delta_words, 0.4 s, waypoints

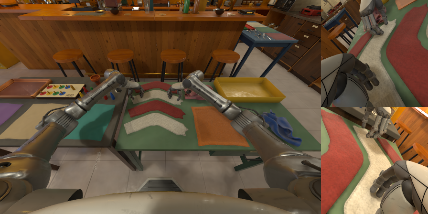R 104 577 571, 0 100 0, -88 0 47, 45, tips 14 20 134, 25 81 135, 6 82 136, -11 82 131. L -174 568 574, 0 100 0, -90 0 -44, 45, tips 14 -20 134, 25 -81 135, 6 -81 135, -11 -82 131. Base. Head 0 50. Camera 1398, 0 77 64, 100 0 0

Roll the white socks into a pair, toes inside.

R left 1 down 3 away 1 close 10t501510498i500495499m500497499r500494500 L right 2 down 3 away 1 tipaway 0 close 7t500493499i500504500m500500500r500503500 B500500500
